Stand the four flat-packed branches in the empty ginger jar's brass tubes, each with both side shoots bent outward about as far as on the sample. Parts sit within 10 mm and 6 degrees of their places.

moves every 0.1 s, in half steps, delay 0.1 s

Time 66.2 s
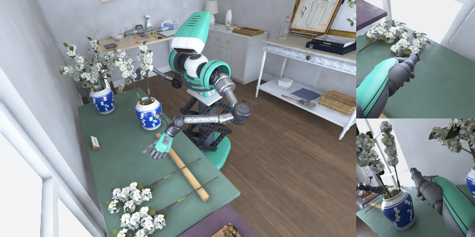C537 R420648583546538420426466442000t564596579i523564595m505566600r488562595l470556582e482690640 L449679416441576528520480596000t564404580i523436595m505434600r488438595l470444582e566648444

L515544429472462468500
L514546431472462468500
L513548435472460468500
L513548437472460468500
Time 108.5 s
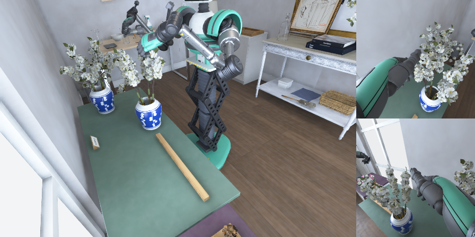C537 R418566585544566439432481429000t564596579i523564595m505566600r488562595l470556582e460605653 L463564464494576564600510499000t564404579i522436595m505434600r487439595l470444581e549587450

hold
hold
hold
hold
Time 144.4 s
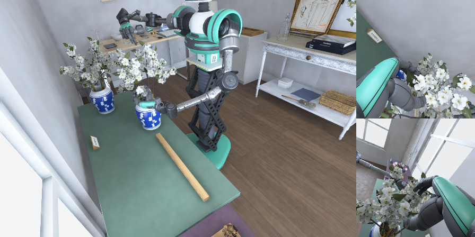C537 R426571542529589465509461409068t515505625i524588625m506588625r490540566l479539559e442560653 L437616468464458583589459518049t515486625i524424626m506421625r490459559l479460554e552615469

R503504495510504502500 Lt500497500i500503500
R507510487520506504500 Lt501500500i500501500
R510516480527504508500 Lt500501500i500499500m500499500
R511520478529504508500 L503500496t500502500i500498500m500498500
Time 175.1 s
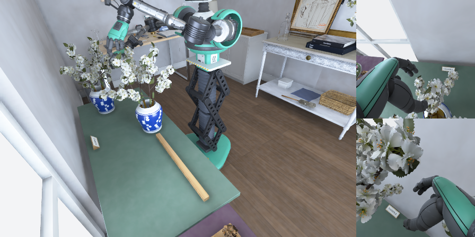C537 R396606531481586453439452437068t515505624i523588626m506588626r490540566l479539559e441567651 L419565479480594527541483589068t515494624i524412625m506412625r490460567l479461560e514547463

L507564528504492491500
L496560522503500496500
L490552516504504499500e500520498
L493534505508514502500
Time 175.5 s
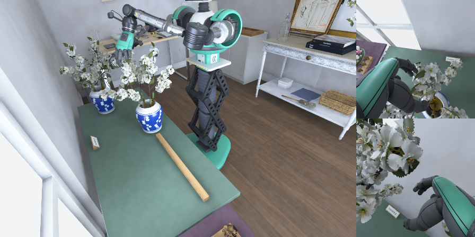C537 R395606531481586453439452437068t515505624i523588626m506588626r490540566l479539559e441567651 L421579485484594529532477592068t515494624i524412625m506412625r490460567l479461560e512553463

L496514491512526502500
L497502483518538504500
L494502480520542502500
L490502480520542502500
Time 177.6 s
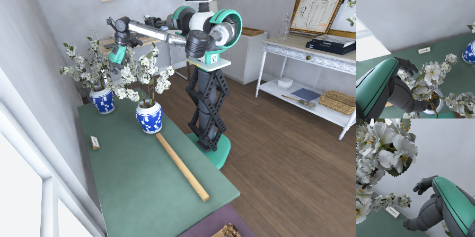C537 R395606531481586453439452437068t515505624i523588626m506588626r490540566l479539559e441567651 L417584481506585553572460556068t515495624i524412625m506412625r490460567l479461560e513560461

L509488504
L507474495
R500500500 L501464484t501498500
L499460477t499504500
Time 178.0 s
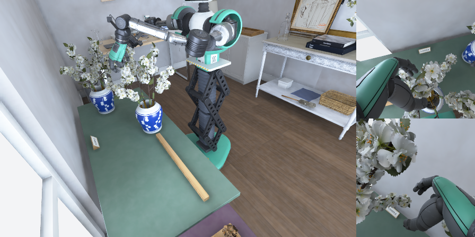C537 R395606531481586453439452437068t515505624i523588626m506588626r490540566l479539559e441567651 L418581480506585553572460557063t517489625i524412625m506412625r490460567l479461560e514559461

L499462477t498505500
L498464479
L497470483t499503500
L498482489
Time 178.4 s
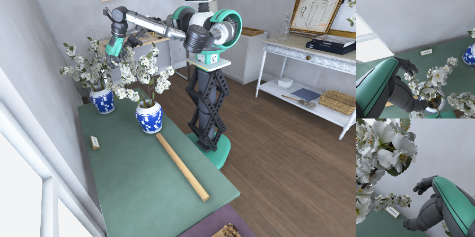C537 R395606531481586453439452437068t515505624i523588626m506588626r490540566l479539559e441567651 L418573476506585553572460557067t515494625i524412625m506412625r490460567l479461560e513555462

hold
hold
hold
R494474501505504503500 L497484487e497482505
R484446501509510506500 L489466473500502502500
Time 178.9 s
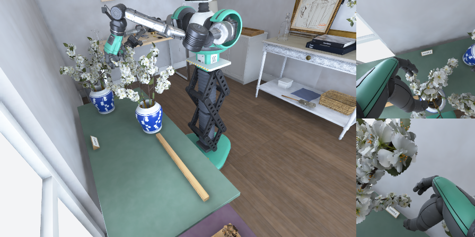C537 R395606531481586453439452437068t515505624i523588626m506588626r490540566l479539559e441567651 L418572475506585553572460557068t515495625i524412625m506412625r490460567l479461560e512554463

R476418499514514509500 L483450462497504505500
R468412496518516510500 L485456464496504507500
R458402485527520508500 L496488491496504507500
R450404477532522503500e467444422 L507528524497504505500
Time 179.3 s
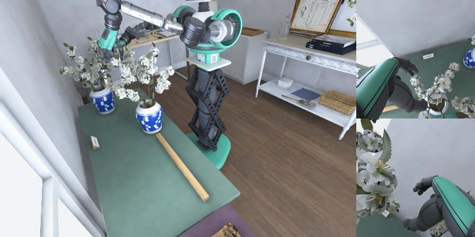C537 R390592531473589463436455438068t515505624i523588626m506588626r490540566l479539559e439562648 L415564468504585552574462556068t515495625i524412625m506412625r490460567l479461560e509547467

R448422465536518493500 L515548536499502504500
R450452455536512483500 L514542531499502504500
R458494448534502472500 L509524518
R465526450529494467500
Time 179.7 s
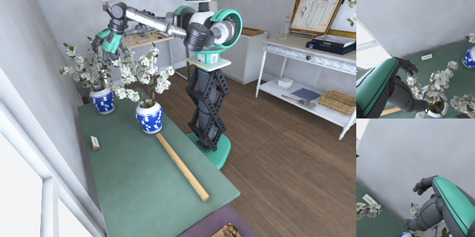C537 R380577526474596489427473437068t515505624i523588626m506588626r490540566l479539559e432551628 L417571474502586550576466555068t515495625i524412625m506412625r490460567l479461560e514554462

R475558454522486464500
R482578458516482460500
R490594459512478462500
R495604462510474463500
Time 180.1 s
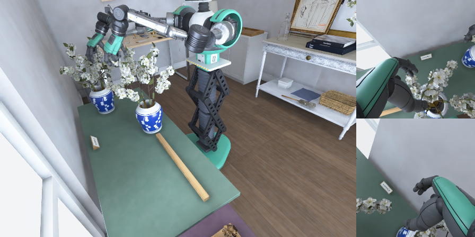C537 R375587517500600506430504429068t515505624i523588626m506588626r490540566l479539559e431552606 L417572475502587550577466555068t515495625i524412625m506412625r490460567l479461560e514555461

R502608470506476469500
R506602479503480474500
R510586492501488486500
R512572502499494494500
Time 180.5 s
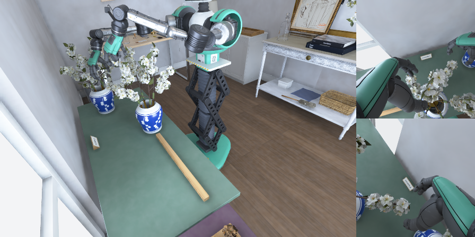C537 R377608510522597513446523419068t515505624i523588626m506588626r490540566l479539559e435561586 L417572474502587550577466555068t515495625i524412625m506412625r490460567l479461560e514555461

R512562511
R512554513500504500500e489524534
R515534517502514502500e481510551
R518514524505524503500
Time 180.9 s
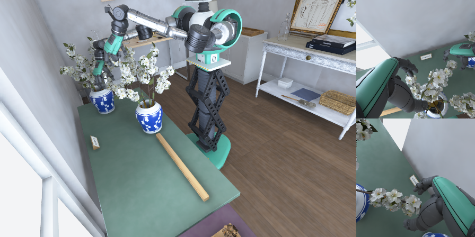C537 R380622511524596513449524418068t515505624i523588626m506588626r490540566l479539559e435567588 L417572475502587550577466555068t515495625i524412625m506412625r490460567l479461560e514555461

R520498533505534503500
R523492537507540504500
R527488538507542504500
R529488537507540504500
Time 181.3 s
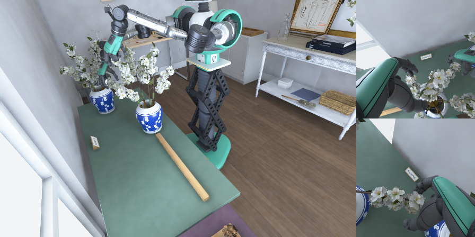C537 R383623517525596512431526432068t515505624i523588626m506588626r490540566l479539559e431566601 L417572475502586550577466555068t515495625i524412625m506412625r490460567l479461560e514555461

R532490535507540504500
R530490531507540504500
R529490526507536504500
R524492523506528501500
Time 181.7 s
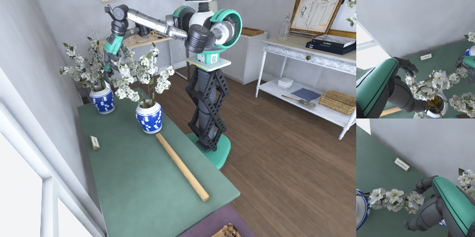C537 R389621524524597509414526455068t515505624i523588626m506588626r490540566l479539559e430563611 L417572475502586550577466555068t515495625i524412625m506412625r490460567l479461560e514555461

R515496515504516501500
hold
hold
hold
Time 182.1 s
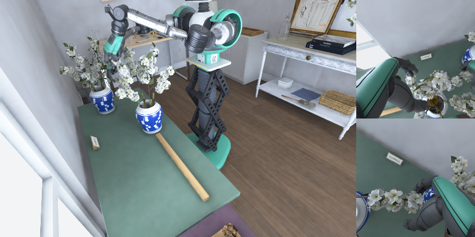C537 R393620528524597509409526468068t515505624i523588626m506588626r490540566l479539559e430562613 L417572475502587550577466555068t515495625i524412625m506412625r490460567l479461560e514555461

hold
R500498500
R502498500
R502496500
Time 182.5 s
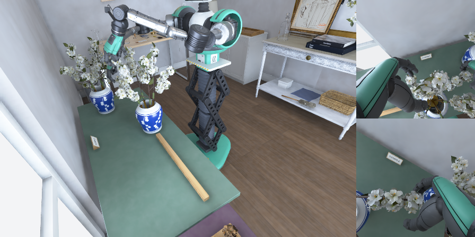C537 R393620528525597509409526468068t515505624i523588626m506588626r490540566l479539559e430562613 L417572475502587550577466555068t515495625i524412625m506412625r490460567l479461560e514555461

hold
hold
hold
R497498493t500505500i500496500m500495500
R494496489e499492484
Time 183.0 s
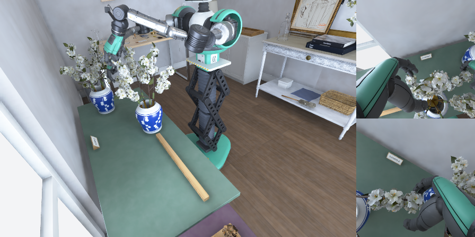C537 R393620528525597509409526468068t515505624i523588626m506588626r490540566l479539559e430562613 L417572475502587550577466555068t515495625i524412625m506412625r490460567l479461560e514555461

R496498489m500495500
Rt500504500i500496500m500495500
Rt500504500i500496500m500495500
Rt500504500i500496500m500495500
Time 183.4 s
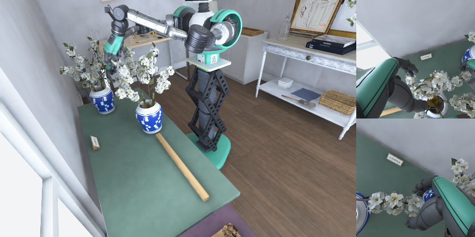C537 R392620526525597509409526468058t515510624i523584626m506583626r490540566l479539559e430561611 L417572475502587550577466555068t515495625i524412625m506412625r490460567l479461560e514555461

Rt500504500i500495500m500495500
Rt500499500i500495500m500499500
Ri500495500
Ri500494500
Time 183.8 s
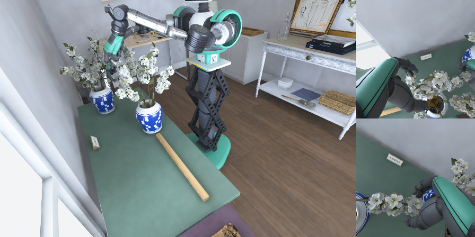C537 R392619526524597509409526468052t515512625i523578626m506579626r490540566l479539559e430561611 L417572475502587550577466555068t515495625i524412625m506412625r490460567l479461560e514555461

Ri500494500
Rt500501500i500499500
Rt500506499i500499499m500497499r500500499
Rt501508499i500499499m500496499r500500497l500500497
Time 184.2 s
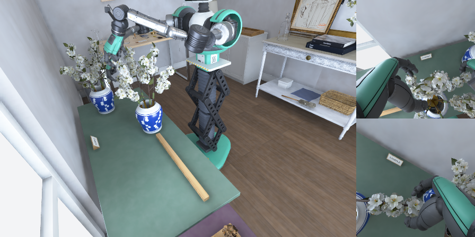C537 R392619526525597509409526468052t515510624i524574626m506579626r490540566l479539559e430561611 L417572475502587550577466555068t515495625i524412625m506412625r490460567l479461560e514555461

Ri500497499m500496499l501500497
Ri500496500r500500497
Rt500506500r500500497l501501498
R500498500500502500500r500500497l500501498
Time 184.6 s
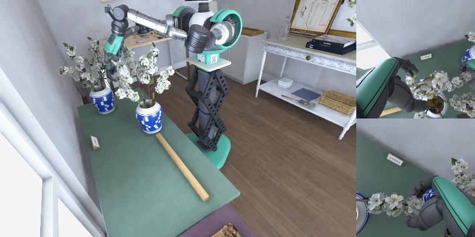C537 R392620526525597509409526468049t515512624i524574625m506578625r490540563l479539557e430561611 L417572475502587550577466555068t515495625i524412625m506412625r490460567l479461560e514555461

hold
Rt500505500i499497500l500500499
Rt500502500i500499500m500499500r500500501
Rt500499500i500501500m500501500l500500501
Ri500502500m500502500
Rt500498500i500502500m500502500
Rt500498500i500503500m500503500
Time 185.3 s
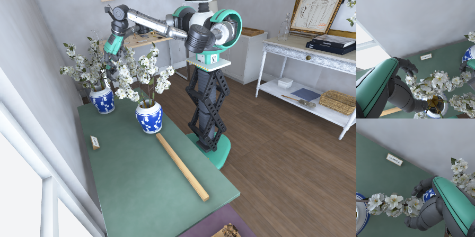C537 R392619526525597509409526469052t515511624i524576626m506580625r490540562l479540555e430561611 L417572475502587550577466555068t515495625i524412625m506412625r490460567l479461560e514555461

Rt500495500i500506500m500505500
Rt500493500i500512500m500508500r500500502l500500502
Rt500496500
hold
Rr500500502l500500502
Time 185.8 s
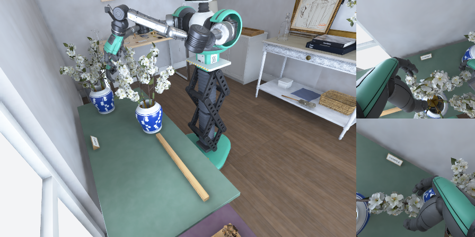C537 R392619526525597509409526469067t515505624i524586626m506587625r490540563l478540557e430561611 L417572475502587550577466555068t515495625i524412625m506412625r490460567l479461560e514555461

hold
Rr500500502
R500504508
R499508516l501499501
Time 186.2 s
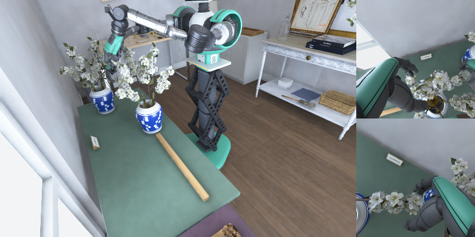C537 R392619526525597509409526469069t515505624i524588626m506588625r490540565l478540559e430561611 L417572475502587550577466555068t515495625i524412625m506412625r490460567l479461560e514555461

hold
R499502506
hold
hold
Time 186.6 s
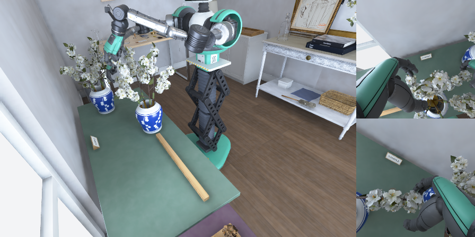C537 R392621528525597509409526469069t515505624i524588626m506588625r490540566l479539560e430562613 L417572475502587550577466555068t515495625i524412625m506412625r490460567l479461560e514555461

hold
Rt500506500i500497500m500495500
hold
Rm500495500
Rt500505500i500497500m500495500
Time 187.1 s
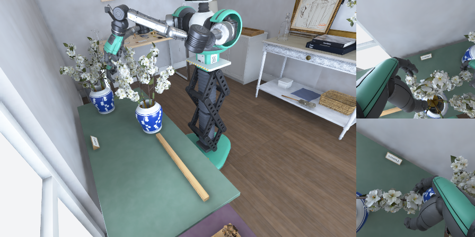C537 R392621528525597509409526469061t515509624i524586626m506584625r490540566l479539560e430562613 L417572475502587550577466555068t515495625i524412625m506412625r490460567l479461560e514555461

Rt500504500i500497500m500495500
Rt500504500i500497500m500495500
Rt500504500i500496500m500495500
Rt500499500i500496500m500500499
Ri500496500m500501500
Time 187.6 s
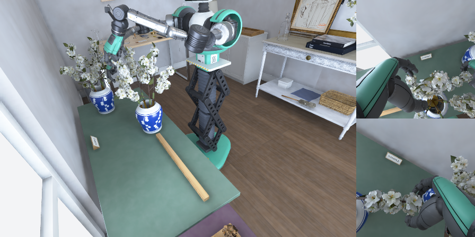C537 R392621528525597509409526469053t515513624i524582626m506579626r490540566l479539560e430562613 L417572475502587550577466555068t515495625i524412625m506412625r490460567l479461560e514555461

Rt501500500i500500499m500499500
Rt501506500i500499500m500497500r500500499l500500499
Rt501508499m500496499r500500497l500500497
Rt500507500i499498500
Ri499497499m500496499r500500497
Rr500500497l500500498
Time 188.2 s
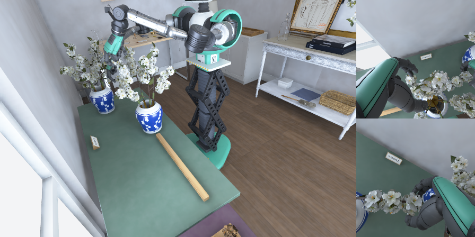C537 R392621528525597509409526469052t515514624i524581626m506579625r491540564l479539557e430562613 L417572475502587550577466555068t515495625i524412625m506412625r490460567l479461560e514555461

Ri500497500l500501498
Rr499501498
hold
Rr500501498l500501498
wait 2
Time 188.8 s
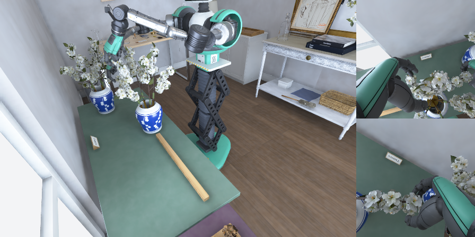C537 R392621528525597509409526469051t515513625i524580626m506579625r490541560l478540554e430562613 L417572475502587550577466555068t515495625i524412625m506412625r490460567l479461560e514555461

hold
R503492495498500502500
R504484489496500501500
R505478485495500503500
R506476483493502503500
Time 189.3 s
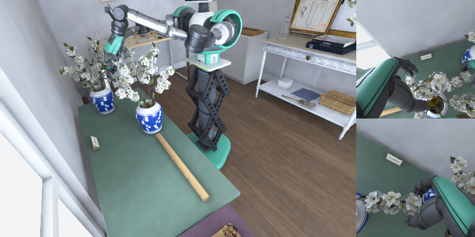C537 R392619527524597507409525468051t515513625i524580626m506579625r490541559l478541553e430561613 L417572475502587550577466555068t515495625i524412625m506412625r490460567l479461560e514555461

R506476481
R506480483496502501500
hold
hold
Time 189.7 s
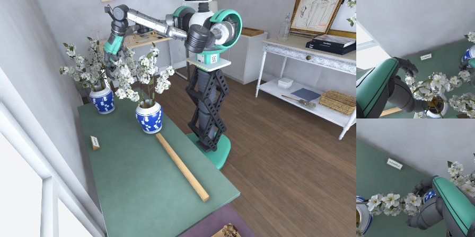C537 R393615524523597504408523469051t513513625i524580626m506579625r490541559l478541553e430560612 L417572475502587550577466555068t515495625i524412625m506412625r490460567l479461560e514555461

hold
R500500500
Rt503506500r499501500
hold
R502500498
R500500500
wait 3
Rt503506499 L502502502
Rt501503500i500499500m500498500 L502514509498500500500
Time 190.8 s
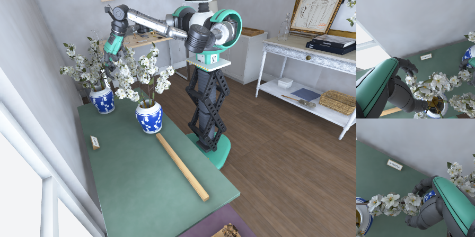C537 R392614523523597503408523468051t514513625i524580626m506579625r490542559l478541553e430560612 L417572475502587550577466555068t515495625i524412625m506412625r490460567l479461560e514555461

Rt500499500i500501500m500501500 L503528517496498499500
L501538523496498499500
R500494498t500498500i500502500m500502500 L501540523496498501500
R498474498t500498500i500503500m500502500 L501538523494498501500
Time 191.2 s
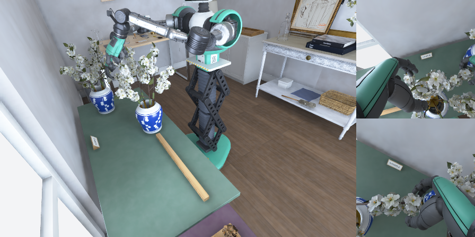C537 R392614523523597503408523469054t514512625i524581626m506580625r490542559l478541553e430560612 L417577478502588548576467556068t515495625i524412625m506412625r490460567l479461560e515557461

R494448499t500496500i500504500m500504500 L504534521
R489426504498500498500t501494500i500506500m500507500r500500502l500499502 L503522515
R487416512499500494500r500500503l501498503 L501508504498500500500
R491416525498502489500r500501504
